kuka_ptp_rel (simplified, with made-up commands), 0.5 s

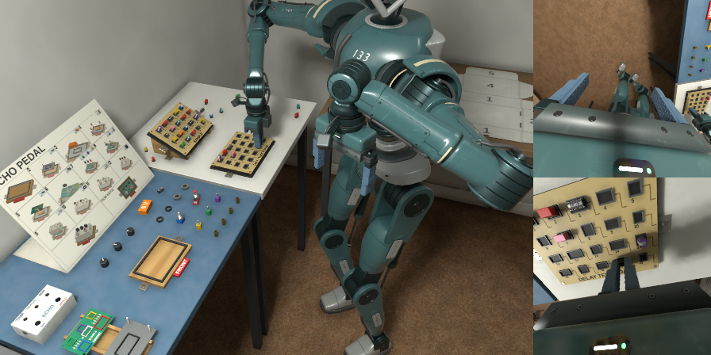R joints 80 65 -117 128 -117 65 109, 304 -257 886, 0 0 -100, -63 -77 0, 9. L joints 125 83 -92 127 -66 112 -105, 292 338 1209, 0 0 -100, 43 -90 0, 110. Torso joints 487. Base. Camera 628 986 1817, -20 -74 -65, -95 30 -4

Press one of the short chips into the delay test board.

R: PTP_REL {A1 -1.11, A2 -0.59, A3 -0.01, A4 -1.27, A5 -0.56, A6 -0.89, A7 -0.20}
R: GRIP(0.5)
L: PTP_REL {A1 -0.08, A2 -0.38, A3 -0.07, A4 -0.29, A5 -0.02, A6 -0.06, A7 0.06}
